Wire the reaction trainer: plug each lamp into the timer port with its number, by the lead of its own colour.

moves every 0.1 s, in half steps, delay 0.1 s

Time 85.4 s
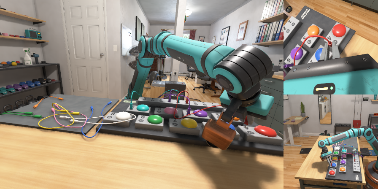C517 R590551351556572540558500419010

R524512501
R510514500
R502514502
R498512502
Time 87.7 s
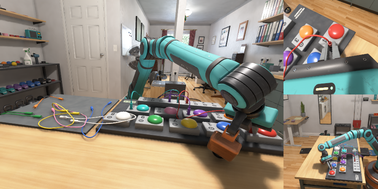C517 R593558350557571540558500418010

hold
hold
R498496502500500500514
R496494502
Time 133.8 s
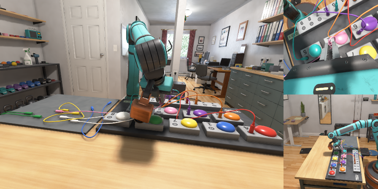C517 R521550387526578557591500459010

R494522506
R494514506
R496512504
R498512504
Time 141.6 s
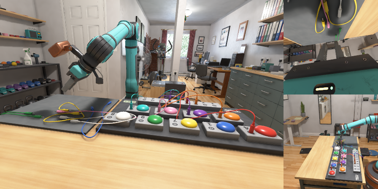C517 R413544395427568506492500400024

R450566508503512520500
R474550507502506510500
R490526504
hold
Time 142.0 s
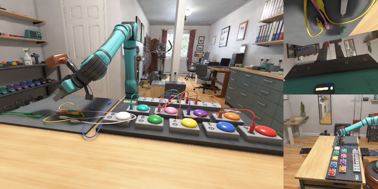C517 R407554396422562511486501401024

hold
hold
R500498502
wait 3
R500500502
hold
hold
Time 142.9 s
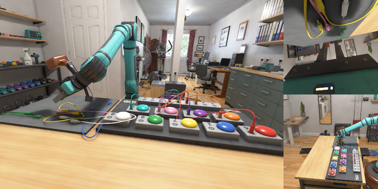C517 R406555396422562511486501401024

hold
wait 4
R500510500498500500494
R500526500
R500548498
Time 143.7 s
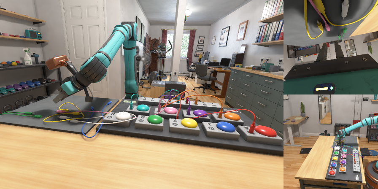C517 R407555396422562511486500401018

R500562498
R500558500
R500544502
R500524502
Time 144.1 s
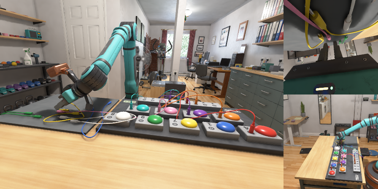C517 R406565395422561511486500401018

hold
R500510504500500498482
hold
hold
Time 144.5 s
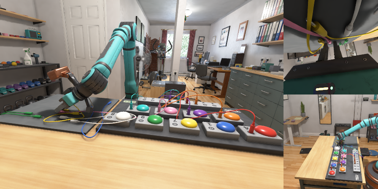C517 R406566395422561511486500401011

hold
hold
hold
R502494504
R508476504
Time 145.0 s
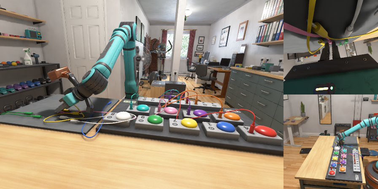C517 R407567395421561511486500401010

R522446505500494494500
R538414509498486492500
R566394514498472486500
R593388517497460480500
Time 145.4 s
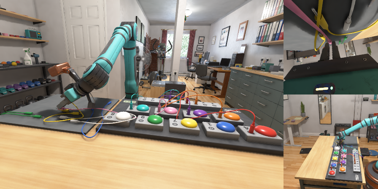C517 R411558396423564507491500400010

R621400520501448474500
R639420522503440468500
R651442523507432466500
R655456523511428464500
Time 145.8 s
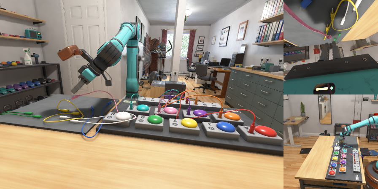C517 R431542399435574487520500402000

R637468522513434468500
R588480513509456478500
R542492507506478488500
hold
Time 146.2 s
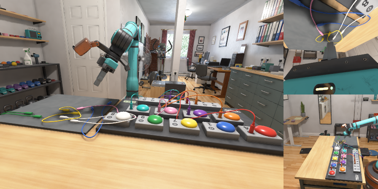C517 R451537402454585473552501415000

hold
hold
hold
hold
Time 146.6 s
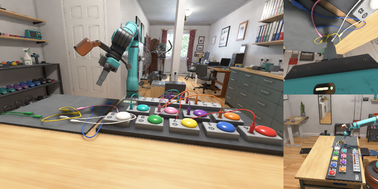C517 R452537402456586473553500415000

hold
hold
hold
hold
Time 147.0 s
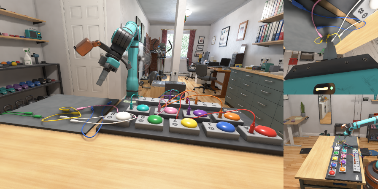C517 R452537402456586473553500415000

hold
R500496502500500500524
hold
hold
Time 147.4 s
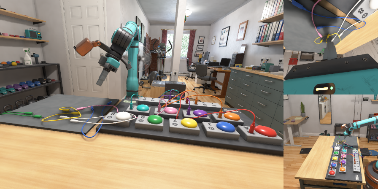C517 R452537402456586473553500415018

R500498502
hold
R492494502
R480492505498500502500
R458502507494496508500
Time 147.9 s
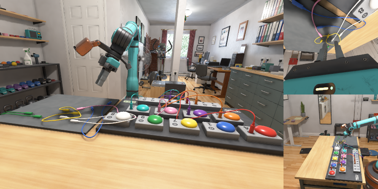C517 R451537402456586473553500415024

R434520512489490518500
R412542515479484531500
R400558515469480539500
R410568515469480539500
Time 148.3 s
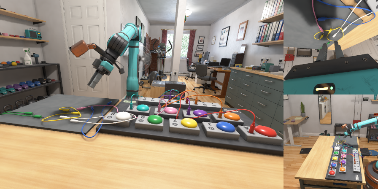C517 R437542403447575461559500419024

R426568512475482531500
R450558510485488520500
R470544507
R486526504
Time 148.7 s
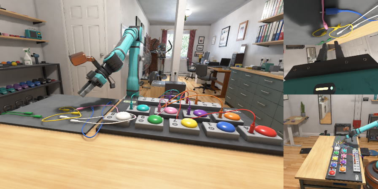C517 R427553405441562449565500424024

hold
hold
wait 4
R500512502
R498528502
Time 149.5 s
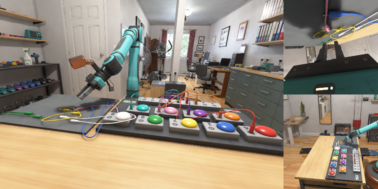C517 R426554405440562449566500424024

R498552502498502500500
R498566502498504498500
R498562502
R500548502
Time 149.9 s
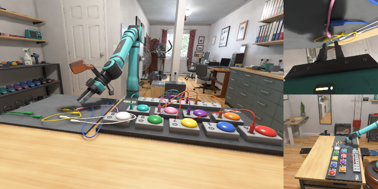C517 R426563405440561449565500424024

R500524502500500500500
hold
R500502502
hold
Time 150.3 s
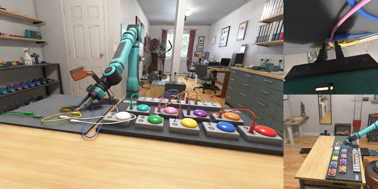C517 R426568405440562449564499423024

R500498502500500500476
hold
hold
hold
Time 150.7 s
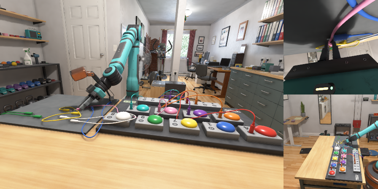C517 R426568405440562449564500423010

hold
hold
R504486502
R510470502502498500500
R518440501504492496500
